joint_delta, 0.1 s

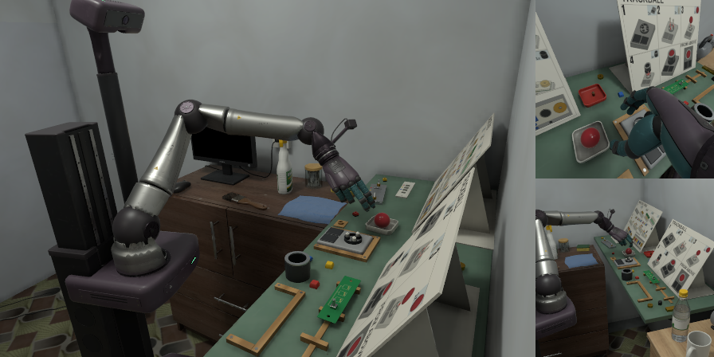R joints -76 48 -72 82 10 49 97, 619 216 106, 45 19 -87, 39 -92 0, 56, tips 15 12 125, 24 83 126, 6 83 125, -10 40 66, -21 39 59. Torso joints 542. Base. Camera 630 -694 501, -27 90 -34, 96 27 -6

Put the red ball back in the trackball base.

R446543474578498296541501t500499500i500500500m500499500r500500500l500500500
